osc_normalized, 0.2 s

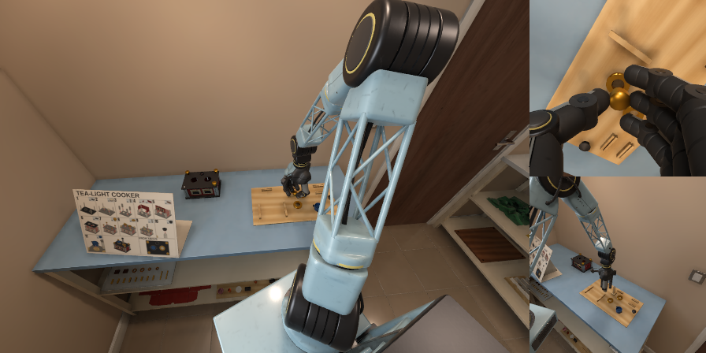R 503 -260 1032, 1 -1 -100, 99 17 0, 19, tips 0 -20 175, 30 15 177, 0 22 179, -30 14 177. Base. Camera 13 166 1757, 63 -33 -70, -46 -89 0

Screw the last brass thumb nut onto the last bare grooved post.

[0.206, 0.276, 0.000, 0.013, -0.007, 0.513, 0.94, 0.000, 0.000, 0.000, 0.000, 0.000, 0.000, 0.000, 0.000, 0.000, 0.000, 0.000, 0.000, 0.000, 0.000, 0.000]
